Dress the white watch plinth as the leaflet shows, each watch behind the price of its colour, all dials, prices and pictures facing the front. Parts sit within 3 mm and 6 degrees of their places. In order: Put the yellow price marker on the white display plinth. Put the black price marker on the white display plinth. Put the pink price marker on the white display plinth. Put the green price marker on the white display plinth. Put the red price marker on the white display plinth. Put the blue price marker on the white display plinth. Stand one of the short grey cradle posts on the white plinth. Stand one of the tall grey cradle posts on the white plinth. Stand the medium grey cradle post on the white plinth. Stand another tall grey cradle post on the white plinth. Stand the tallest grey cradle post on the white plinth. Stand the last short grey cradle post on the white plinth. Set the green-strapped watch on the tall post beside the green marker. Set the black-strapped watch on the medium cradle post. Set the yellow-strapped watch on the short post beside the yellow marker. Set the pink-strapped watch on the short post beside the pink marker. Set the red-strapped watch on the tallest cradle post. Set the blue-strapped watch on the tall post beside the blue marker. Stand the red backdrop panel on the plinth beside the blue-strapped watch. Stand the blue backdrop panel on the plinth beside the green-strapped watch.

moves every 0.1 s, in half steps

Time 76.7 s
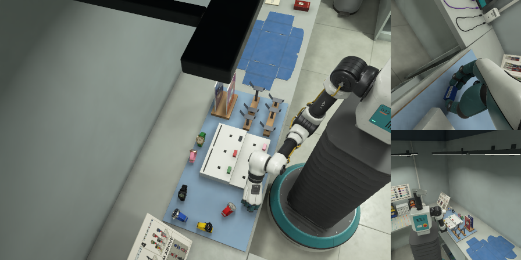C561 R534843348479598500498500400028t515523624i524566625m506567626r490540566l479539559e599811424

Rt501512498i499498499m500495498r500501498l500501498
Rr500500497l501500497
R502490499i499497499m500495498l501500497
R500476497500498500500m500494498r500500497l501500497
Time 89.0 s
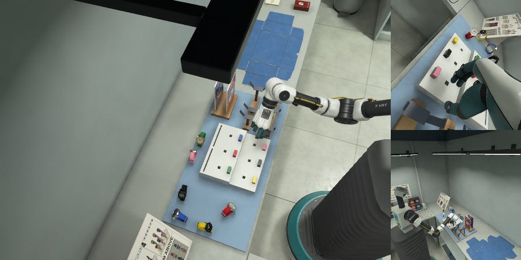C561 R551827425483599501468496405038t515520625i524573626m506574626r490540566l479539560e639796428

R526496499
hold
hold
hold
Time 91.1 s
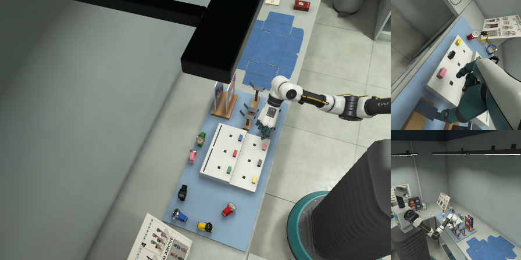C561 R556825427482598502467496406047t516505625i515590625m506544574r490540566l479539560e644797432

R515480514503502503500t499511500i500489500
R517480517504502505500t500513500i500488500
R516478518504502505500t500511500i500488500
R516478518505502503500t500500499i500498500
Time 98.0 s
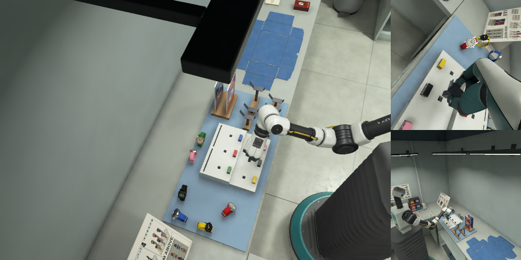C561 R540824393490599512462507408003t515533624i516556625m507545563r490543556l478542551e625793394

Rt502510497
hold
hold
hold
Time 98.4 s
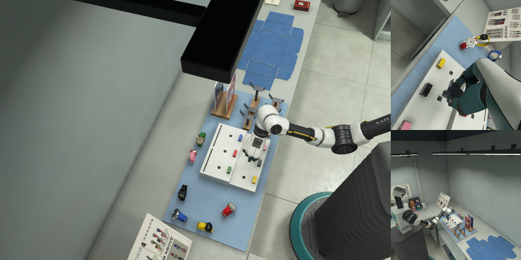C561 R540823392490599512462507408003t516533624i516556625m507545563r490543556l478542551e625793394

hold
hold
R490500482
R480504464500502497500
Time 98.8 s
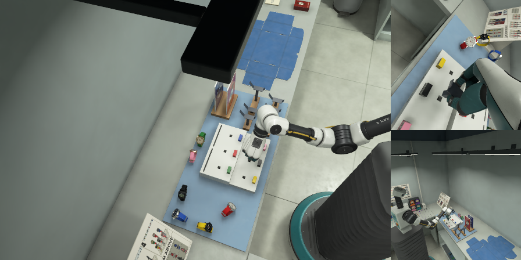C561 R539824392490599512462508408003t516533624i516556625m507545563r490543556l478542551e624792393

R467506444502502496500
R460510435503502495500
R460514435502502496500
R467518446502502496500
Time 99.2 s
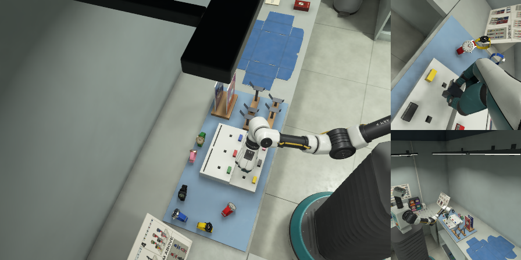C561 R531827379494599513461510408003t516533624i516556625m507545563r490543556l478542551e617785385

R481520466
R493520482
R500512494
hold
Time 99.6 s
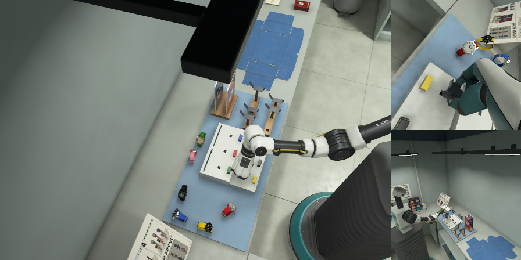C561 R528831375495599514461511409003t516533624i516556625m507545563r490543556l478542551e615782383

hold
R502502493501496502500
R502506490504492502500
R502506493
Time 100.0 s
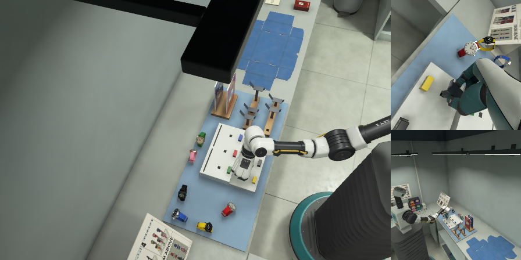C561 R528832374494599515463512408003t516533624i516556625m507545563r490543556l478542551e615781382

R503504497
R503504500
R502504499
R499502498
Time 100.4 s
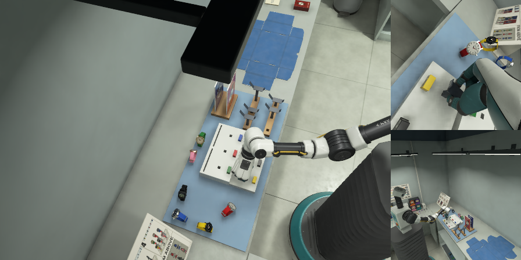C561 R528834374494599515464512407003t516533624i516556625m507545563r490543556l478542551e615781382

R496500495
R496498495
R498498494
R503498497497498508500
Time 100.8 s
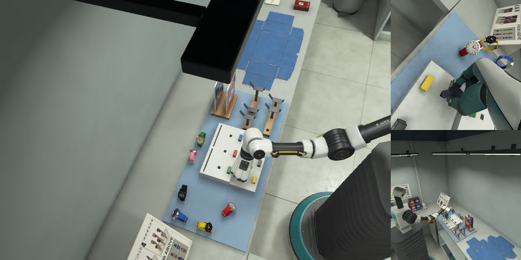C561 R527835374494599515464512407003t516533624i516556625m507545563r490543556l478542551e614780382

R507498499493498517500
R511498501490498522500
R511498501490498522500
R510500502490498522500
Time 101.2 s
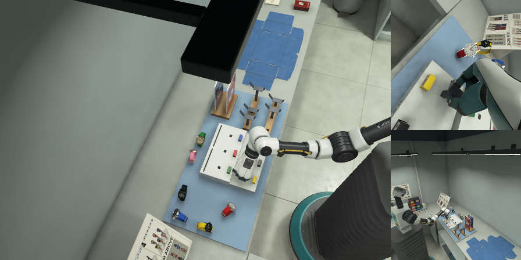C561 R528835374481598509465502406003t516532624i516556625m507545563r490543556l478542551e621788383

R508500501492500518500
R507500499495500512500
hold
hold
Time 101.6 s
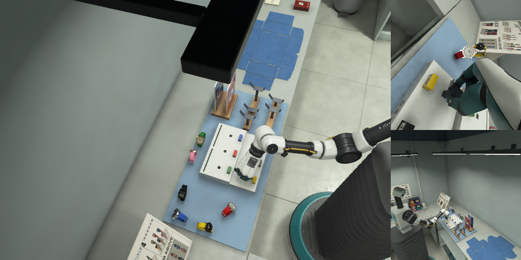C561 R529835375472596505465495406003t516532624i516556625m507545563r490543556l478542551e626793384

hold
R502498499
R502500499
R504508499
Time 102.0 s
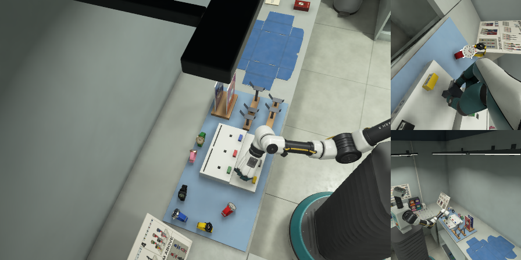C561 R529835375472596505465495406003t516532624i516556625m507545563r490543556l478542551e626793384

R504514499
R504512499
hold
hold
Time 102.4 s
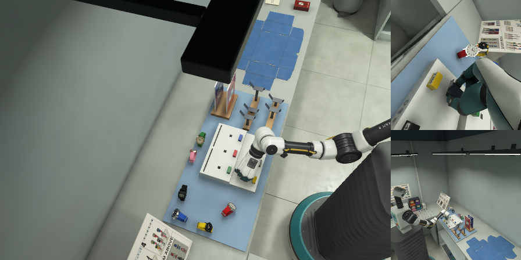C561 R529838375472596505465495406003t516532624i516556625m507545563r490543556l478542551e626793384

R502496499
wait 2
Rt501505499i501496499
Rt499500500i500499500
Rt500498500i500502500
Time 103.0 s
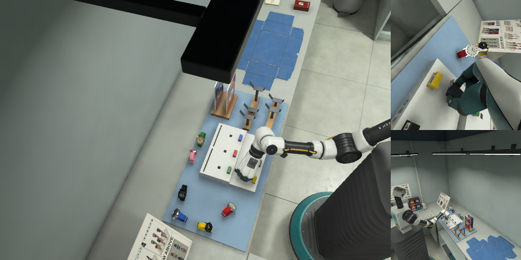C561 R529838375472596505465495406005t516531624i516557626m507545563r490543556l478542551e626793385

Rt500496500i499504500
Rt500490500i499514499m500500502r500499502l500499501
Rt500487500i499516499m500500504r500496503l500498505
Rt499491500i499512500m500499505r500499505l500499504
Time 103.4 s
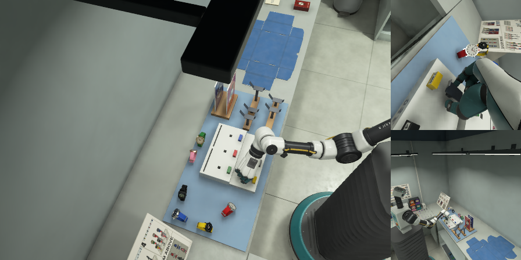C561 R529838375472596505465495406022t516521624i515570625m507545565r490541558l478540553e626793385

Rt500498500m500498508r500499503l501498504
Rm500499507r500501505l501499504
Rt500502500r500499505l501499504
R502488499
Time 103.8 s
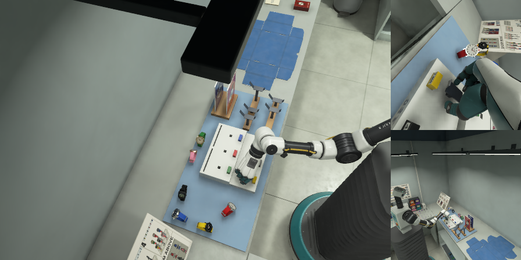C561 R529838375472596505465495406023t516521624i515573625m507543573r490540564l479539558e626793385

R502470499m500500501r500500502
R505460506r500500501l500500501
R515460521r500500501
R528466547498500501500
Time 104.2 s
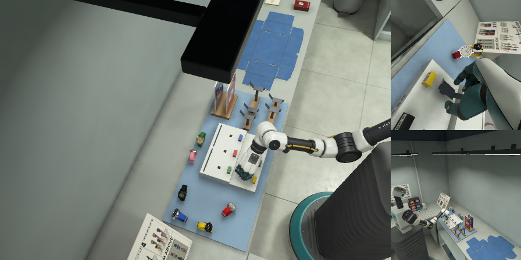C561 R531831378471596505465495406022t516521624i515573625m507543573r490540566l479539559e627794385

R540470574
R548474593500500503500
R551476596
R551478596501500502500
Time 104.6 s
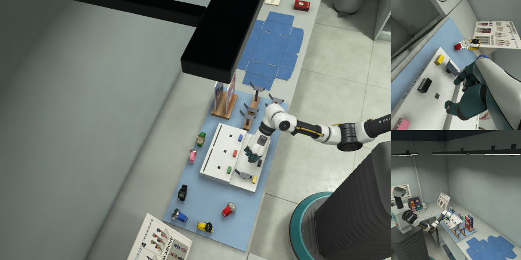C561 R541826397469595505465493407022t515521624i515573625m507543574r490540566l479539560e634799399

R550478594
R550478594503500500500
R551478596504500502500
R552480595504500502500
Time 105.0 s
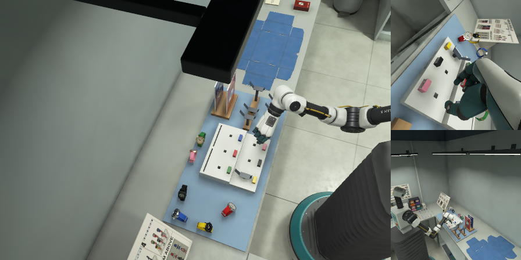C561 R551822418468595507465495406022t515521624i515573625m507543574r490540566l479539560e644800420

R552480595503500500500
R552480595504500499500
R551480596504500499500
R551482593506500500500
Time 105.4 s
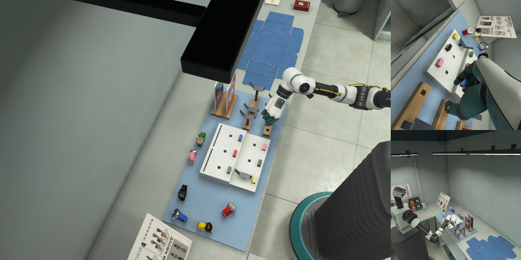C561 R560819436469594510465498406022t515521624i515573625m507543574r490540566l479539560e656792442

R549486587
R541492573503500500500
R529502549
R515506524
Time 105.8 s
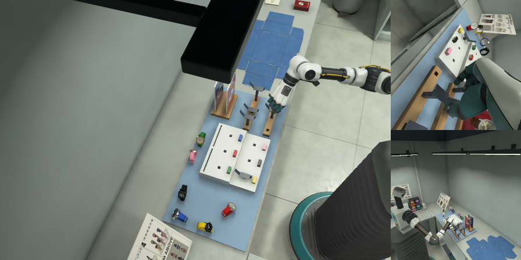C561 R569818452468594512465500406022t516521624i515573625m507543574r490540566l479539560e667781457

R505504509
hold
hold
hold
